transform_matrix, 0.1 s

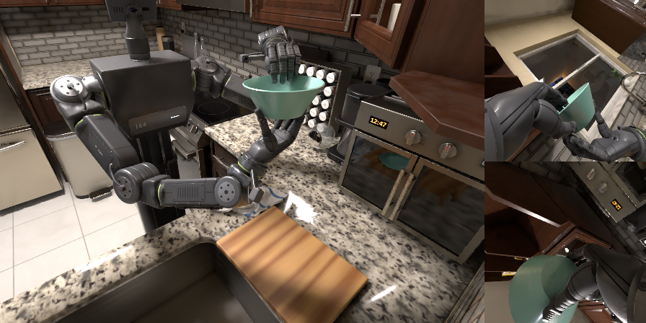R 597 87 438, -2 0 100, 16 99 0, 81, tips 12 -12 103, 17 88 105, 3 87 105, -10 83 102, -23 79 90. L 543 118 466, 64 -43 -64, -49 41 -77, 21, tips 13 -23 104, 18 -56 105, 3 -56 106, -10 -57 102, -23 -63 92. Camera 915 -245 628, -66 49 -57, 59 80 1
right matrix: 0.987 0.161 -0.020 0.597 -0.161 0.987 0.003 0.087 0.020 0.000 1.000 0.438; gripper: 0.081; thumb: 0.012 -0.012 0.103; index: 0.017 0.088 0.105; middle: 0.003 0.087 0.105; ring: -0.010 0.083 0.102; little: -0.023 0.079 0.090
left matrix: -0.593 -0.493 0.637 0.543 -0.804 0.413 -0.428 0.118 -0.052 -0.766 -0.641 0.466; gripper: 0.021; thumb: 0.013 -0.023 0.104; index: 0.018 -0.056 0.105; middle: 0.003 -0.056 0.106; ring: -0.010 -0.057 0.102; little: -0.023 -0.063 0.092

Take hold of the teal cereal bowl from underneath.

right matrix: 0.987 0.161 -0.020 0.596 -0.161 0.987 0.003 0.087 0.020 0.000 1.000 0.439; gripper: 0.072; thumb: 0.013 0.015 0.108; index: 0.017 0.074 0.108; middle: 0.004 0.077 0.105; ring: -0.010 0.081 0.103; little: -0.023 0.081 0.090
left matrix: -0.593 -0.493 0.637 0.542 -0.804 0.413 -0.428 0.119 -0.052 -0.766 -0.641 0.467; gripper: 0.027; thumb: 0.013 -0.018 0.104; index: 0.017 -0.062 0.105; middle: 0.003 -0.062 0.105; ring: -0.010 -0.062 0.102; little: -0.023 -0.066 0.092
